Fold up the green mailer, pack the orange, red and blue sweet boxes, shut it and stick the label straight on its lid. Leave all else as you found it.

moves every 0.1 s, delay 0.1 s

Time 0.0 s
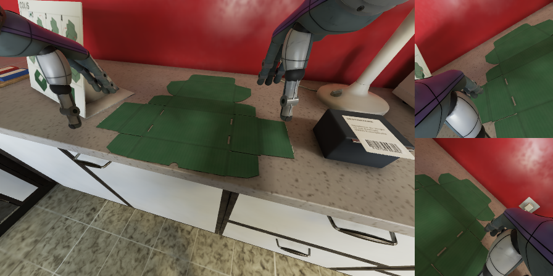C546 R530530307500600500500500600096t515488623i521606624m504606625r487607622e603501273 L446536309500600500500500400096t515512623i521394624m504394625r487393622e383519256 E500546

hold
R500498500 L500498500
R500494500e498502504 L500494500e501500503
R500488499e497500507 L500489499e502497504
R500484500e497495506 L500484500e503492504
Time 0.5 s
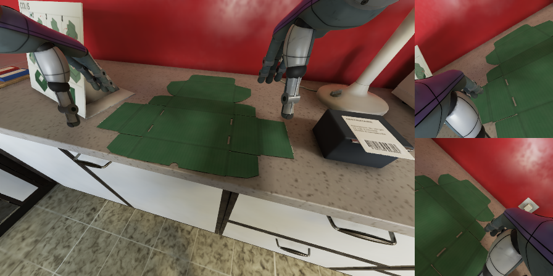C546 R530529307500600500500500600096t515488623i521606624m504606625r487607622e602503274 L446535309500600500500500400096t515512623i521394624m504394625r487393622e384521258 E500546

R500480500e497491505 L500480500e503489504
R500475500501500500500e496488504 L500475500e504486505
R500474500e496485503 L500473500501500500500e504484505
R500476499e496484502 L500475500e504483504
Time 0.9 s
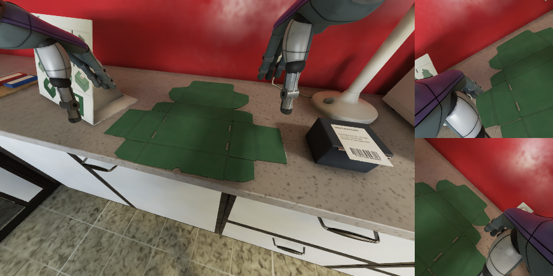C546 R530527309500600501500499600096t515488623i521606624m504606625r487607622e601507278 L446533311500600501500501400096t515512623i521394624m504394625r487393622e386523262 E500546

R500477500e496484502 L500477500e503482502
R500478500e497484501 L500478500e503482502
R500478500e497483500 L500478500e503482502
R500481500e498485500 L500482499e502484501
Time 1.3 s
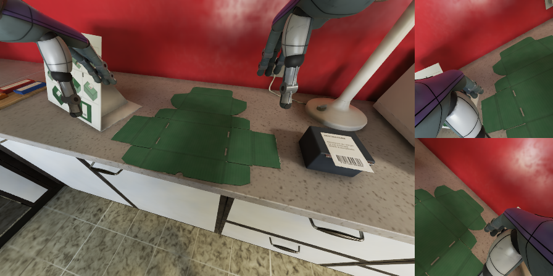C546 R530526311500600501500499600096t515488623i521606624m504606625r487607622e600509280 L446532313500600501500501400096t515512623i521394624m504394625r487393622e387525264 E500546

R500482500e498485500 L500482499e502485500
R500480500e498483500 L500480500e502482500
R500476500e497481499 L500476500e503479500
R500480500e498483499 L500480500e502482499
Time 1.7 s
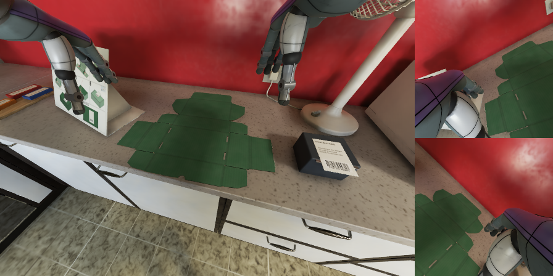C546 R530526313500600501500499600096t515488623i521606624m504606625r487607622e599510282 L446532315500600501500501400096t515512623i521394624m504394625r487393622e388526266 E500546

R500480499e498483498 L500479500e502482499
R500480499e498483498 L500480500e502482498
R500479500501500500500e498482497 L500480499e502481498
R499482500e499484497 L500482500e502483497
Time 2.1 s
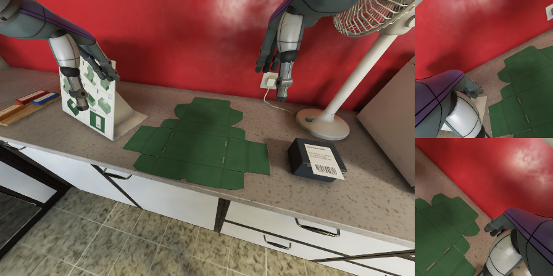C546 R530526316500600502500498600096t515488623i521606624m504606625r487607622e598512284 L446533318500600501500501400096t515512623i521394624m504394625r487393622e389527269 E500546

R500481500e498484497 L500481500e503483498
R500479500e498482496 L500479500e503481497
R500484500e498486496 L500483500e502483496
R500486500499500500500e497488496 L500485501e503486496
